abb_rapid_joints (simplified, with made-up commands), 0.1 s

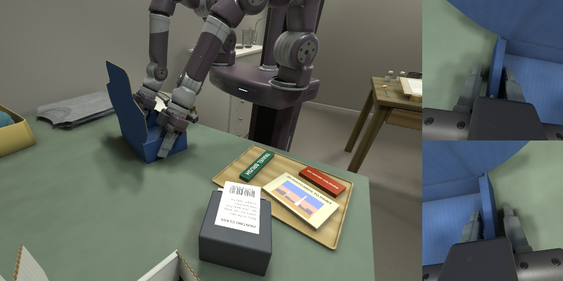R joints -7 34 31 104 1 -22 1, 512 -132 28, 54 6 -84, 9 -100 -2, 32. L joints -20 5 82 64 -96 13 117, 498 87 32, 54 5 -84, 8 -100 -1, 32. Torso joints 666. Base. Camera 664 596 379, -50 -70 -52, -82 57 2
T_ROB_R: MoveAbsJ [-7.5,34.0,31.3,103.9,1.4,-22.4,1.3], v10, fine, tool0;
T_ROB_R: g_MoveTo 32.2;
T_ROB_L: MoveAbsJ [-19.5,5.1,81.9,64.2,-96.5,13.1,116.9], v10, fine, tool0;
T_ROB_L: g_MoveTo 31.9;
Set_torso [665.9];
Set_base [0.0,0.0,0.0];

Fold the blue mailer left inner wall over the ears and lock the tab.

T_ROB_R: MoveAbsJ [-7.2,30.5,27.6,105.1,2.1,-10.7,0.4], v150, fine, tool0;
T_ROB_L: MoveAbsJ [-18.5,15.2,54.5,84.7,-82.8,10.4,103.5], v1500, fine, tool0;
